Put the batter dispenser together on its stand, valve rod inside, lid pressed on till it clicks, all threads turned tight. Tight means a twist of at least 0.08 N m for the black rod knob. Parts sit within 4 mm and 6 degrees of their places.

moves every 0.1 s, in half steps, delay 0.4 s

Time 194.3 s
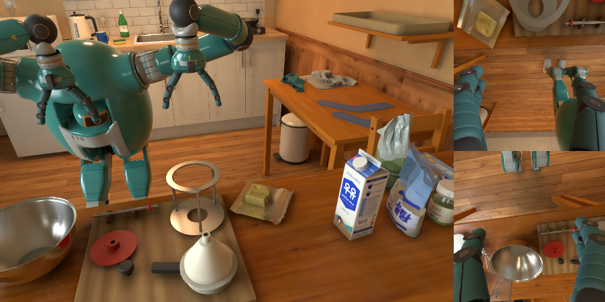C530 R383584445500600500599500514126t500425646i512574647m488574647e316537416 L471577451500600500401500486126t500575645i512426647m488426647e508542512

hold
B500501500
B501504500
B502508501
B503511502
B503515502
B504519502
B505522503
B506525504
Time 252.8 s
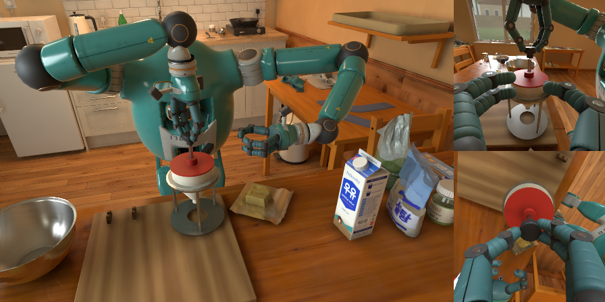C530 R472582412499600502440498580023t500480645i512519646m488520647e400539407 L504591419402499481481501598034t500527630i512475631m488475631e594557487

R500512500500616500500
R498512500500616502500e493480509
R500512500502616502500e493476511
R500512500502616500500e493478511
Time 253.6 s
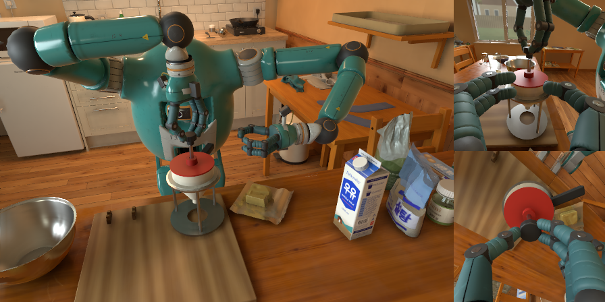C530 R472582413502600501570498572022t500480645i512518646m488520646e397530410 L504591420402499481481501598034t500527630i512475631m488475631e594557487

R500512498500616500500e502476514
R500514498500616500500e504478514
R500514498502616500500e506476515
R500512498502616500500e508474517
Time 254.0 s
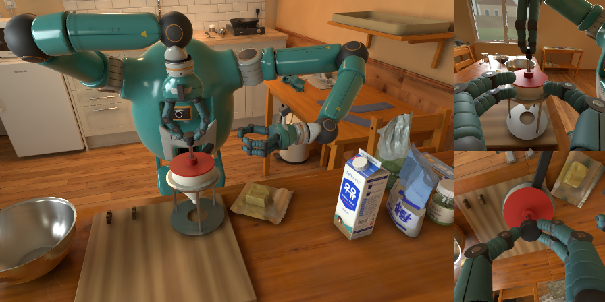C530 R472582413502600500600498492022t500480645i512518646m488520646e396525413 L504591420402499481481501598034t500527630i512475631m488475631e594556487

R500514498500616502500e510474517
R500514498500618502500e512474519
R498514498500616500500e510476519
R498514496500614500500e510478517
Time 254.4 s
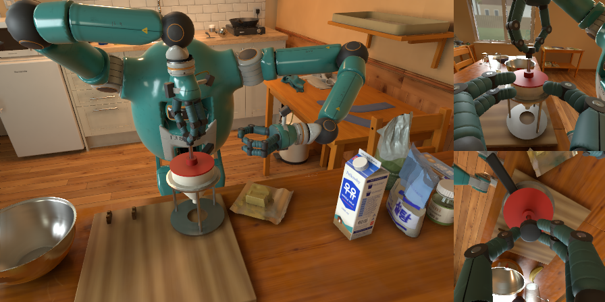C530 R472582413502600498558498419022t500480645i512518646m488520646e397518417 L504591420402499481481501598034t500527630i512475631m488475631e594557487

R498514496500612502500e507490507
R498514498502614502500
R498514498502614502500
R498514498500606502500
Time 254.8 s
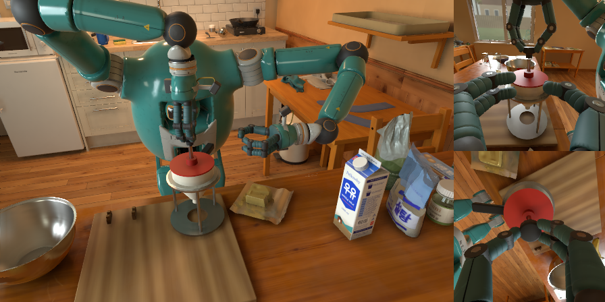C530 R473582413500600498475498403022t500480645i512518646m488520646e399512422 L504591420402499481481501598034t500527630i512475631m488475631e594557487

R498514498500590502500
R498514498500556500500
hold
hold
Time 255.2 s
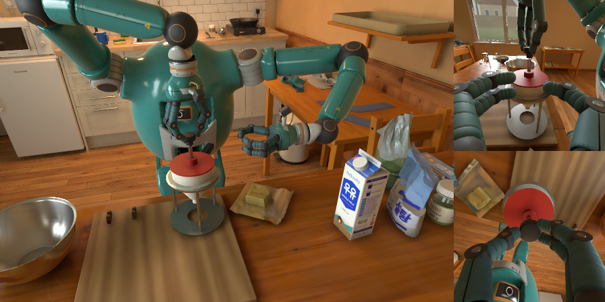C530 R473582413498600499411498455022t500480645i512518646m488520646e401509424 L504591420402499481481501598034t500527630i512475631m488475631e594557487

hold
R498506498502478500500t500512496i500491497m500490497e498502498
R498500498502450498500t500501500i500499500m500499500
R498500500502422498500t500499500i500501500m500501500
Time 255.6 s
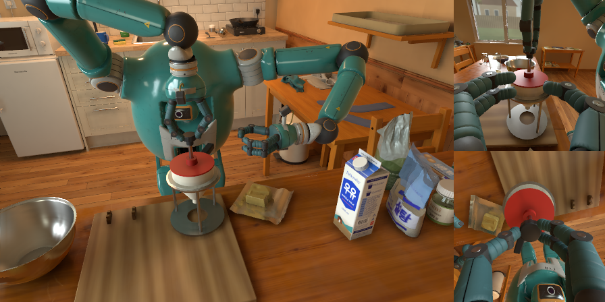C530 R473582413499600499400499497022t500480645i512518646m488520646e402506427 L504591420402499481481501598034t500527630i512475631m488475631e594557487

R498502500500400498500t500498500i500503500m500503500e481544462
R500500500500390498500t500497500i500504500m500504500
R500500498500388500500
R500500500500388500500t500498499e496526480
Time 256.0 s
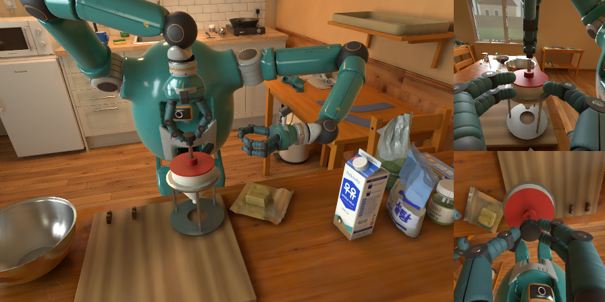C530 R473582412499600500402499479024t500479645i512519646m488520647e401507426 L504591420402499481481501598034t500527630i512475631m488475631e594557487

R500500500500390500500
R500498500500390500500
R500500500500388500500e498526484
R500500500500390500500t500501501i500501500
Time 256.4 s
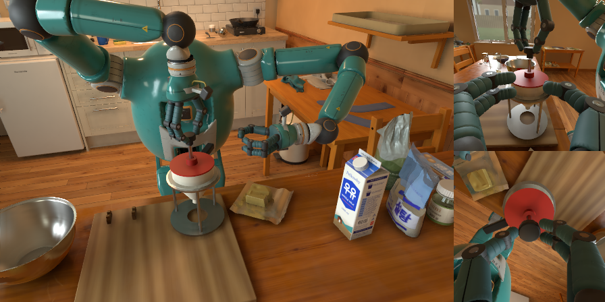C530 R472582412500600500447500415031t500475646i512523646m488524647e398516419 L504591419402499481481501598034t500527630i512475631m488475631e594557488

R500500500500390500500
R500500500500390500500t500501500e500524486
R500502500500388500500
R500502500500388500500e501516492
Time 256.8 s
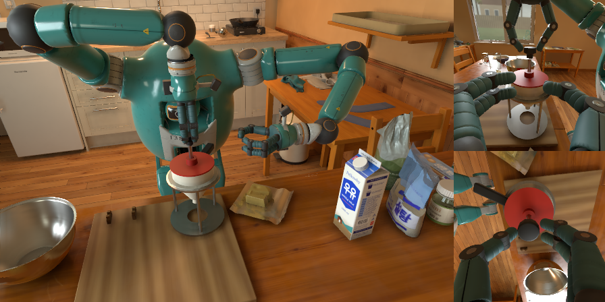C530 R472582412500600500528500404033t500474645i512523647m488525647e398521415 L504591419402499481481500598034t500527630i512475631m488475631e594557487

R500502500500390500500e502510496
R500498500500390500500
R500500500500388500500e503522490
R500500500500388500500
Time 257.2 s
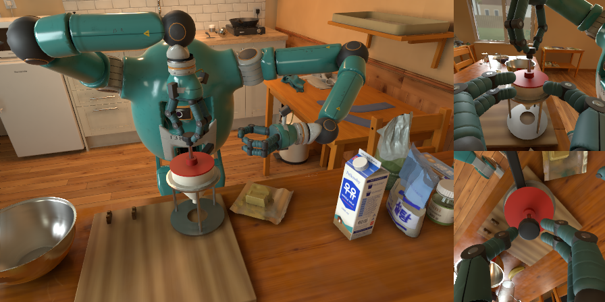C530 R472581412500600500590500457032t500475645i512524647m488525647e398527412 L504591419402499481481501598034t500527630i512475631m488475631e594556487

R500500500500388500500t500499501
R500502500500388500500e505520491
R500502500500390500500i500501500
R500500502500390500500
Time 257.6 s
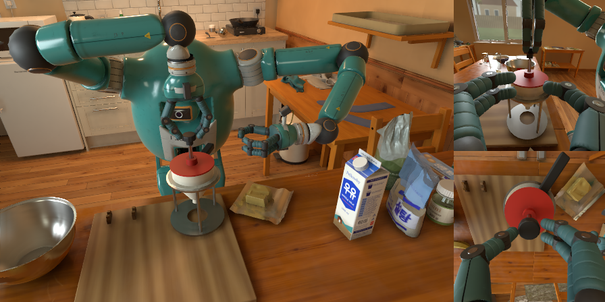C530 R472582412500600500592500539032t500475645i512524647m488525647e398531410 L504591419402499481481501598034t500527630i512475631m488475631e594557488

R500500500500390500500e507524491
R500500498500388500500
R500500500500388500500e505514495
R500502500500388500500e504508498
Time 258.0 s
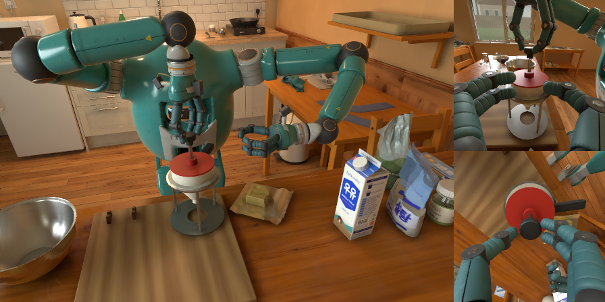C530 R472582412500600500532500595033t500474646i512524647m488525647e399536408 L504591419402499481481501598034t500527630i512475631m488475631e594557487

R500500500500390498500
R500500500500400498500e502514496
R500500500500418500500
R500500500498452500500
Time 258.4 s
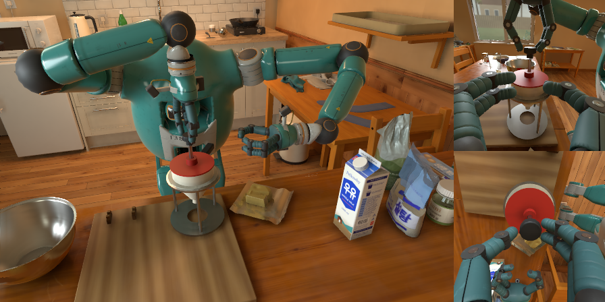C530 R472582412500600500450500587034t500474646i512525647m488525647e400541406 L504591419402499481481500598034t500527630i512475631m488475631e594557487

hold
R500500500500498500500
hold
Rt500505500i500496500m500495500
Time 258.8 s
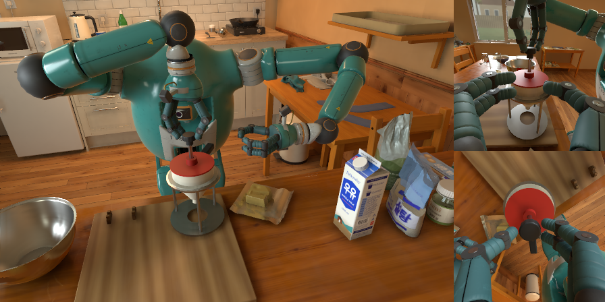C530 R472581412500600500405500530034t500474646i512525647m488525647e401543405 L504591419402499481481501598034t500527630i512475631m488475631e594556487

Rt500506500i500495500m500494500
R500500502500502500500t500506500i500495500
Rt500501500i500495500m500499500
R500500500500504500500i500495500
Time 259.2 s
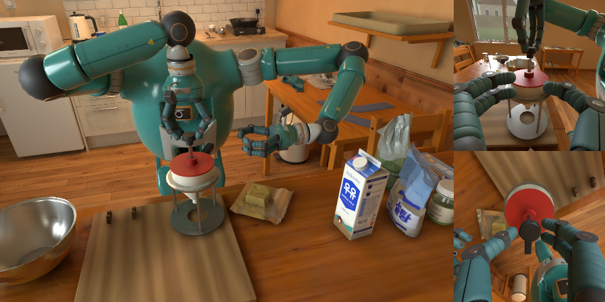C530 R472582412500600500403500523034t500474646i512525647m488524647e401544405 L504591419402499481481501598034t500527630i512475631m488475631e594557487

R500500500500508500500i500498500
R500502500500514500500t500513496i500494498m500491497
R500504500500530500500t500521492i500488496m500485495
R500506500500552500500t500522491i500487495m500484494
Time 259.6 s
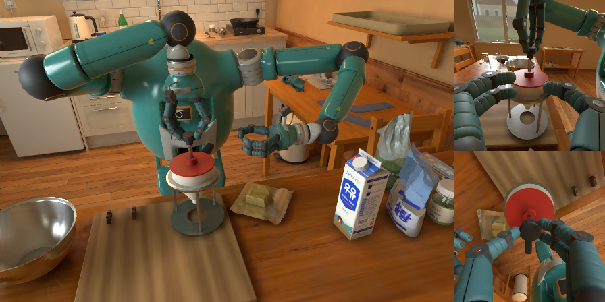C530 R472582413500600500403500524026t500478646i512520647m488522647e401544405 L504591419402499481481501598034t500527630i512475631m488475631e594556487

R500510500500580500500t500521491i500485494m500483494e493484505
R500512500502604500500t500523490i500483493m500481493e493478507
R500512500502614500500t500525488i500482492m500479492
R500512500502616502500t500526487i500481492m500478491
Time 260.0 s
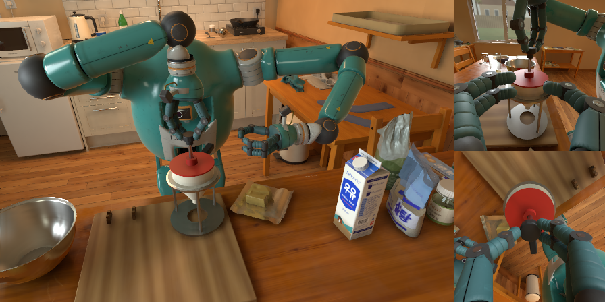C530 R472582412500600500409500541023t500480646i512519647m488521647e401543405 L504591419402499481481501598034t500527630i512475631m488475631e594556487

R500512500500616502500m500478492e497482506
R502512500500618500500t500526488e493476509
R500512500500618500500e495478509
R500512498502616500500e497480508
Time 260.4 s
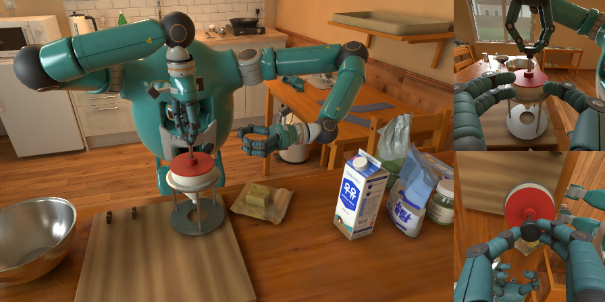C530 R472582413500600500463500593022t500480645i512518646m488520646e399539407 L504591420402499481481501598034t500527630i512475631m488475631e594557487

R502512498502616502500
R502512498502618502500
R502512498500618500500e497478510
R500512498500618500500e495474513
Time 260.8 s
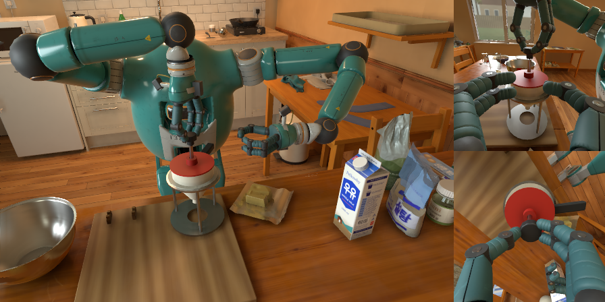C530 R472582413500600499549500587022t500481645i512518646m488520646e398534409 L504591420402499481481501598034t500527630i512475631m488475631e594556487

R502512498500616500500e499480510 L502500498
R502512496502618502500e501478512
R500512496502616502500
R500512496500618500500
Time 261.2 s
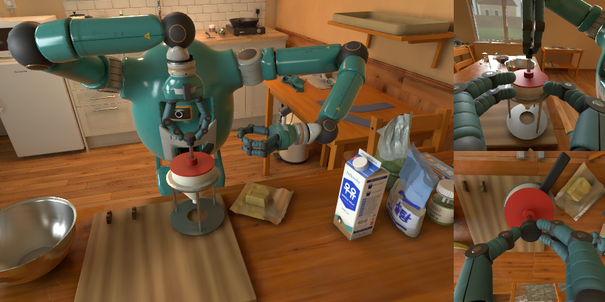C530 R472582413500600500598500518022t500481645i512518646m488520646e398529411 L504591420402499481481501598034t500527630i512475631m488475631e594557487

R500512496500618500500e501480512
R500512496500616500500e502474516
R500512496500616502500e502472518
R498512496502616502500e504474518
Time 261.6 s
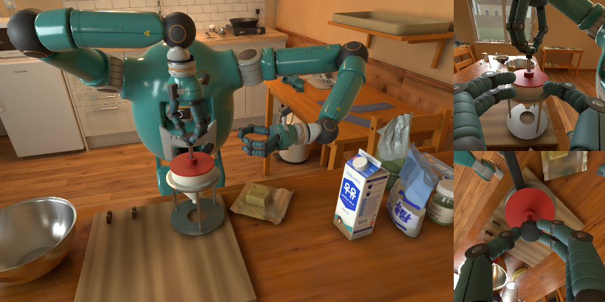C530 R472582413500600500576500435022t500480645i512518646m488520646e398523414 L504591420402499481481501598034t500527630i512475631m488475631e594557487

R498512496500616500500e504476518
R498512496500618500500e506476517
R498512498502616502500e508476519
R498512498502614502500e511474521
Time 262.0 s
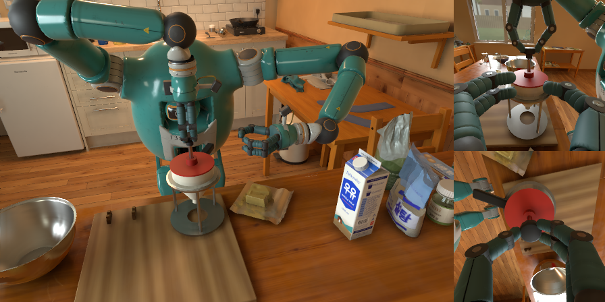C530 R473582413500600500499500400022t500480645i512518646m488520646e398517418 L504591420402499481481501598034t500527630i512475631m488475631e594557487

R498512498500604502500e509476521
R498512498500588500500e508480519
R498512498500552500500
R498512498500518502500
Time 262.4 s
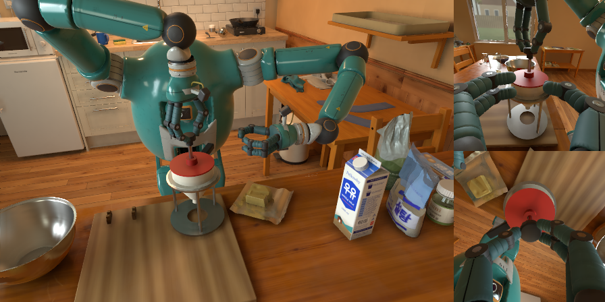C530 R473582413500600500422500437022t500481645i512518646m488520646e400511422 L504591419402499481481500598034t500527630i512475631m488475631e594557487

hold
hold
R498506500500476500500t500520492i500485495m500483494
R500502500500448500500t500507498i500495499m500494499
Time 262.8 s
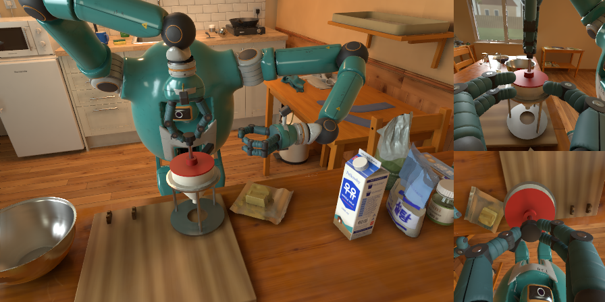C530 R473582413500600500401500484022t500481645i512518646m488520646e401507426 L504591420402499481481501598034t500527630i512475631m488475631e594557487

R500500498500420500500t500499500i500501500m500501500e488536467
R500502498500400500500t500498500i500502500m500502500
R500502498500390500500t500497500i500503500m500503500
R500500500500388500500i500503500m500503500
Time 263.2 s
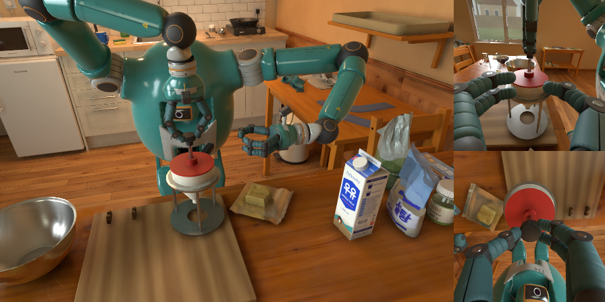C530 R473582413500600500404500473022t500480645i512518646m488520646e401507426 L504591419402499481481501598034t500527630i512475631m488475631e594557487

R500500500500390500500e496526482
R500500500500390500500t500499499
R500500500500390500500e498524484
R500500500500388500500
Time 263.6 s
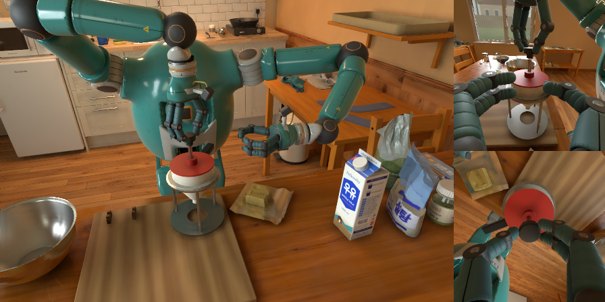C530 R473582412500600500448500414029t500476646i512521646m488523647e399515419 L504591419402499481481501598034t500527630i512475631m488475631e594557487

R500500500500388500500
R500500500500390500500t500501500e500524486
R500500500500390500500
R502500500500390500500e503524488
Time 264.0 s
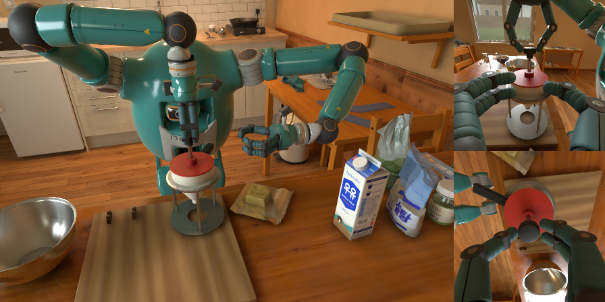C530 R473582412500600500530500404032t500475645i512523646m488525647e398521416 L504591419402499481481501598034t500527630i512475631m488475631e594557488

R500502500500390500500e499512494
R500500500500388500500
R500500500500388500500e503518492
R500502500500388500500i500501500
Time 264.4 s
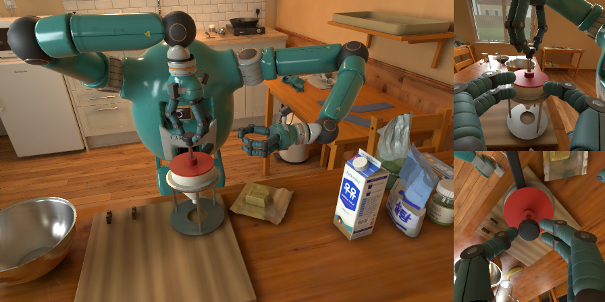C530 R473582412500600500591500459031t500475645i512523646m488525647e398526412 L504591419402499481481501598034t500527630i512475631m488475631e594556487

R500500500500388500500
R500500500500390500500e505520491
R500500500500390500500
R502500500500388500500t500499500
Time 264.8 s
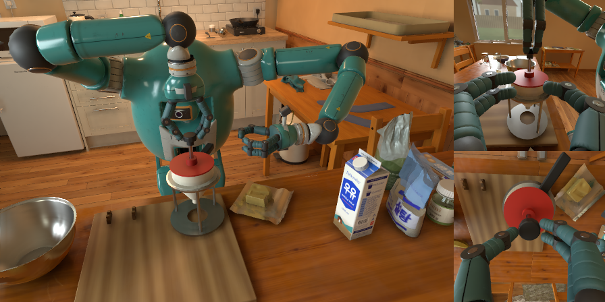C530 R473582412500600500591500541031t500475645i512523646m488525647e398530410 L504591419402499481481500598034t500527630i512475631m488475631e594557487

R500500500500388500500i500501500e505522491
R500500500498390500500
R500500500498390500500e507520493
R500502500500388500500t500499501i500501500e503514496
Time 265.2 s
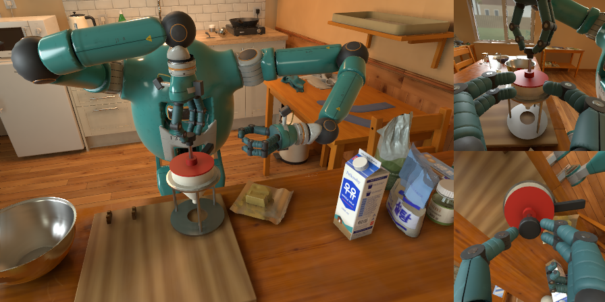C530 R473582412500600500530500595032t500475645i512524646m488525647e399535408 L504591419402499481481501598034t500527630i512475631m488475631e594557487

R500500500500388500500e502508498
R500500500500390500500
R500500500500400500500e502514496
R500500500500418500500
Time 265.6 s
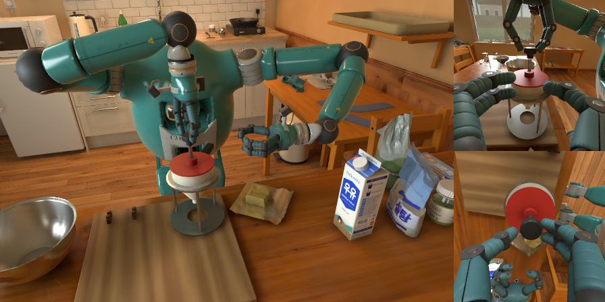C530 R473582412500600500449500586033t500475645i512524646m488525647e400540406 L504591419402499481481501598034t500527630i512475631m488475631e594556487

R500500500500452500500
R500502500500484500500
hold
hold
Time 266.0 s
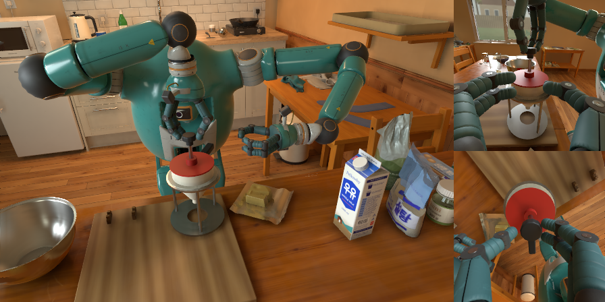C530 R473582412500600500403500524034t500474646i512525646m488525647e401543405 L504591419402499481481501598034t500527630i512475631m488475631e594557487

R500500500500502500500t500505500i500496500m500496500
Rt500506500i500495500m500495500
R500500500500502500500t500506500m500495500
R500500500500504500500t500506500i500495500m500498500
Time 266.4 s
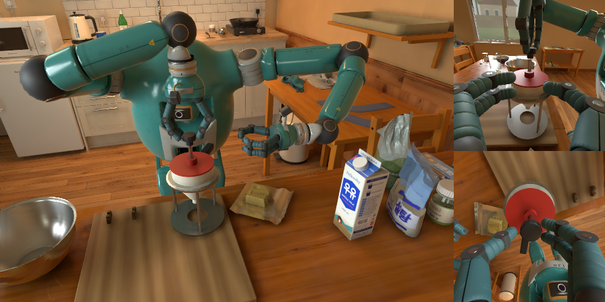C530 R473582412500600500401500511034t500474646i512525646m488525647e402544405 L504591419402499481481501598034t500527630i512475631m488475631e594557487

R500500500500508500500t500501499i500495500m500500499
R500502500500514500500t500503499i500499500m500497499
R500504500500530500500t500512495i500493497m500489497
R500506500500550500500t500521492i500488495m500484495
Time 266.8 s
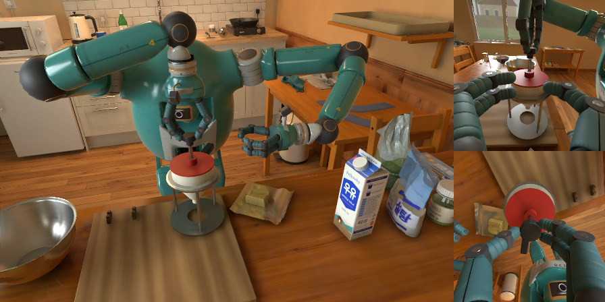C530 R473582412500600500401500512026t500478646i512521646m488522647e401544405 L504591419402499481481501598034t500527630i512475631m488475631e594557487

R500510500500576500500t500521492i500486495m500484495e492490503
R500512500500600500500t500522491i500485495m500482494e493484505
R500512500500608500500t500524489i500483494m500480493e493484505
R502512500502610500500t500526488i500481493m500478492e495486505
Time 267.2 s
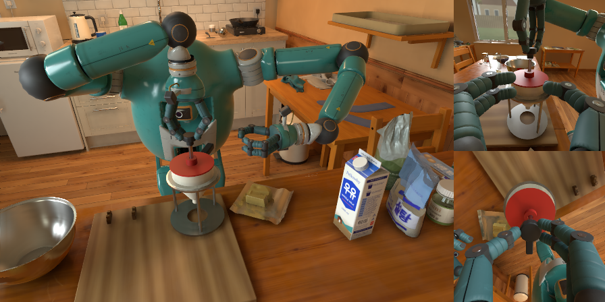C530 R473582412500600500404500530024t500480645i512519646m488521647e401544405 L504591419402499481481501598034t500527630i512475631m488475631e594557487

R502512502502610500500e497482506
R502512502502610502500e497482506
R502512502500610502500e501484506
R504512500500610500500e499484506
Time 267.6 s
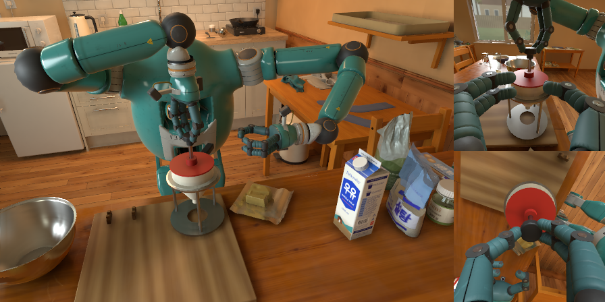C530 R472582412500600499449501586022t500481645i512519646m488521646e400540406 L504591419402499481481501598034t500527630i512475631m488475631e594556487

R504512500500610500500e497480508
R502512500502610500500e497480508
R502512500502610500500e497482508
R502512500500612500500e499482508
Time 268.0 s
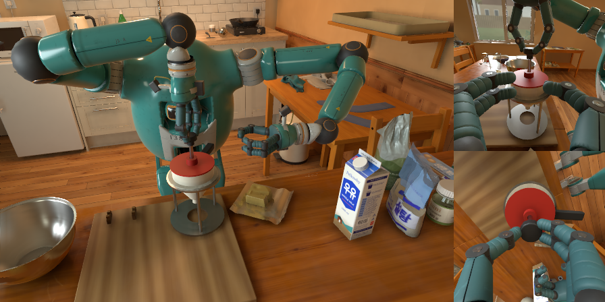C530 R472582412500600500530501595022t500481645i512519646m488521646e399535408 L504591419402499481481501598034t500527630i512475631m488475631e594556487

R502512498500610500500e503484508
R503512496502610500500e501480510
R502512498502610500500e503478512
R502512496500612500500e501478512
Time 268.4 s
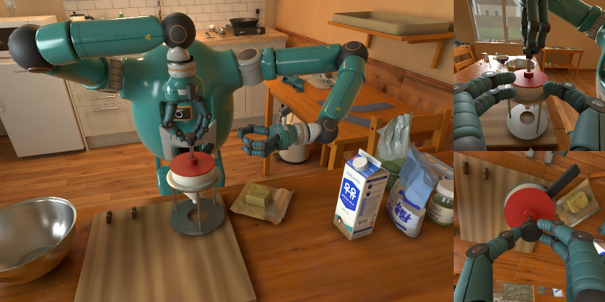C530 R472582413500600500591500542022t500481645i512519646m488521646e398530410 L504591420402499481481501598034t500527630i512475631m488475631e594557487

R502512496500612500500e501480512
R502512496500610500500e501480512
R500512496500610500500e501480512
R500512496500610500500e504478514
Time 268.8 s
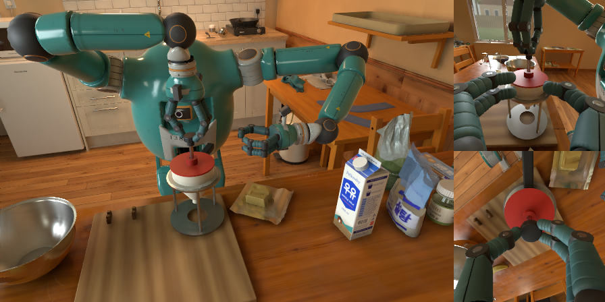C530 R472582413500600500592500461022t500481645i512519646m488521646e398525413 L504591420402499481481501598034t500527630i512475631m488475631e594557487

R500512496502610500500e504478516
R500512496502612502500e506476517
R498512498500610502500e506476517
R498512498500610502500e503490506
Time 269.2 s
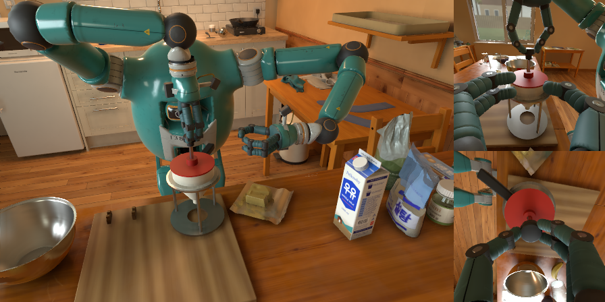C530 R473582413500600499533499406022t500481645i512519646m488521646e398520416 L504591420402499481481501598034t500527630i512475631m488475631e594556487

R498512498500610500500e502494504
R498512498500610500500e505486511
R498512498500600502500e508482515
R498512498502582502500e508482515
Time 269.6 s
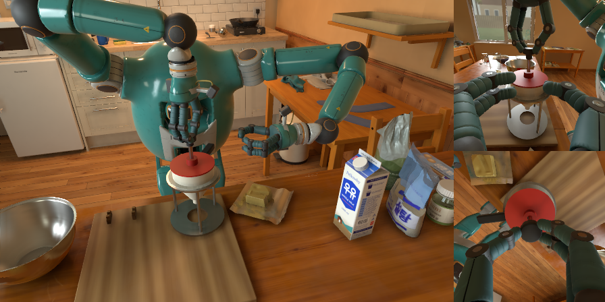C530 R473582413500600500452500412022t500481645i512519646m488521646e399514420 L504591420402499481481501598034t500527630i512475631m488475631e594557487

R498512498500548500500e505490507
R498512500500518500500e502498502
R498512500
hold
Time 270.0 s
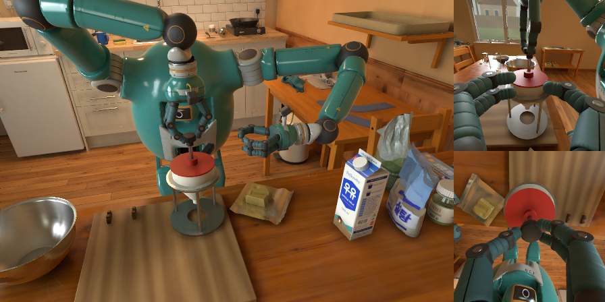C530 R473583412500600500404500471022t500481645i512519646m488521646e400511423 L504591419402499481481501598034t500527630i512475631m488475631e594557487

R498512500500496502500t500520492i500485495m500483495
R498506500500476502500t500507498i500495499m500494499
R500502500500450502500t500499500i500501500m500501500
R500502500500422500500t500498500i500502500m500502500
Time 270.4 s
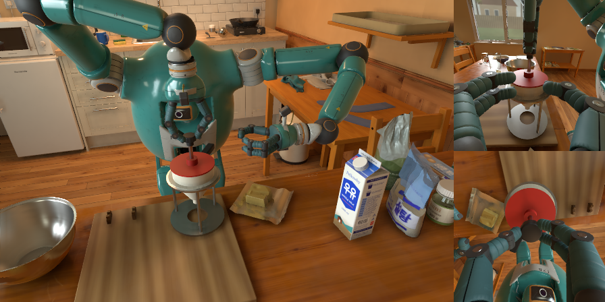C530 R473583412501600500401501485022t500481645i512519646m488521646e400509424 L504591419402499481481501598034t500527630i512475631m488475631e594557487

R500502500500400500500t500497500i500503500m500503500e493526479
R498502500500388500500i500503500m500503500
R500500500500388500500t500498500e494526481
R500498500500388500500m500500499
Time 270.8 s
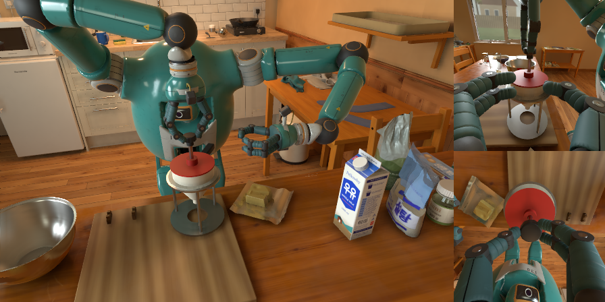C530 R473582412500600500408500461025t500479646i512520646m488522647e400510423 L504591419402499481481501598034t500527630i512475631m488475631e594557487

R500498500500388500500m500499500
R500500498500390500500e498524484
R500500498500390500500t500499500
R500500500500388500500
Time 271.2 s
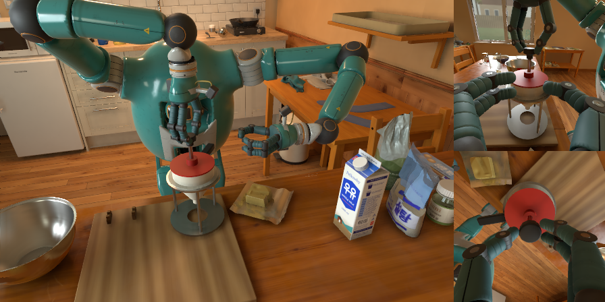C530 R473582413500600500467500405031t500476646i512523646m488525647e399516418 L504591419402499481481501598034t500527630i512475631m488475631e594556487

R500502502500388500500e501522488
R500500500500390500500
R500500500500388500500
R500502500500390500500e503524488
